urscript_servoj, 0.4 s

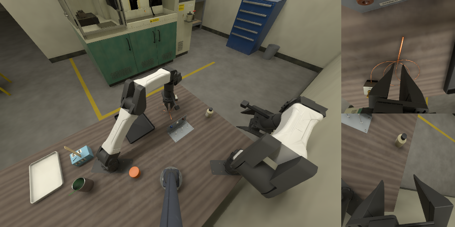R joints -49 -33 128 73 62 64, 245 -340 161, 48 15 -86, 84 -38 40, 75. L joints 36 53 47 81 93 50, 411 18 35, 2 6 -100, -25 97 5, 20. Camera -86 1 638, 61 1 -80, 2 -100 0
servoj([-0.8621, -0.5822, 2.2284, 1.2710, 1.0890, 1.1182]) # right
rq_move(0) # right
servoj([0.6242, 0.9297, 0.8126, 1.4202, 1.6286, 0.8771]) # left
rq_move(188) # left

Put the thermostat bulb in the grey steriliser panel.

servoj([0.6242, 0.8884, 0.8812, 1.3594, 1.6305, 0.8842]) # left
